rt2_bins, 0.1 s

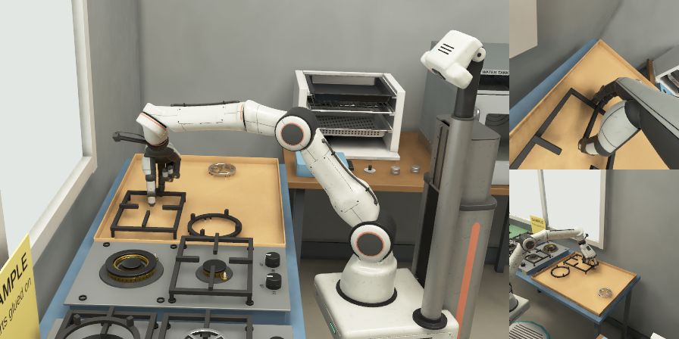R 636 -384 844, 2 16 -99, -17 -97 -16, 88, tips 22 11 177, 34 121 178, 9 121 178, -14 57 87, -30 57 78. Base. Camera 671 1443 1676, -17 -91 -38, -98 17 3

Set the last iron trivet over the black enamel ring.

0 127 128 131 128 128 128 118 128 128 128 128 128 127 128 128 128 127 128 127 128 128 127 128 128 128
